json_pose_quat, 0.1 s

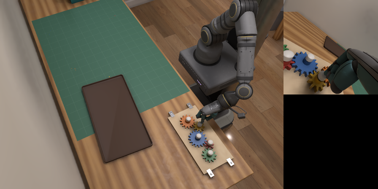R 341 343 64, 28 3 -96, 91 -31 26, 0, tips 18 36 68, 15 38 104, 5 36 63. Base. Camera 784 670 1010, -24 -50 -83, -89 45 -1
{"arm": {"position": [0.341, 0.343, 0.064], "rotation": [0.071, 0.801, 0.582, 0.125], "gripper": 0.000, "thumb": [0.018, 0.036, 0.068], "index": [0.015, 0.038, 0.104], "middle": [0.005, 0.036, 0.063]}, "base": [0.000, 0.000, 0.000]}

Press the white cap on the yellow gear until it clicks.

{"arm": {"position": [0.340, 0.343, 0.053], "rotation": [0.071, 0.800, 0.582, 0.125], "thumb": [0.018, 0.037, 0.068], "index": [0.014, 0.040, 0.105], "middle": [0.006, 0.036, 0.063]}}
